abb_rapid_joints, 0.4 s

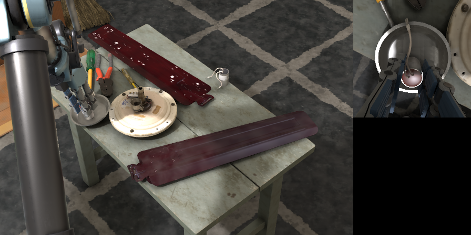R joints -106 50 144 -11 88 43, 100 733 538, 17 8 -98, 88 -46 11, 26. Camera 506 -399 1643, -9 70 -71, 100 9 -4
MoveAbsJ [-105.5,49.5,143.9,-11.3,88.2,42.5], vmax, fine, tool0;
g_MoveTo 25.8;

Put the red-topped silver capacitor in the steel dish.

MoveAbsJ [-105.5,49.7,144.0,-11.3,88.2,42.5], vmax, fine, tool0;
g_MoveTo 60.0;
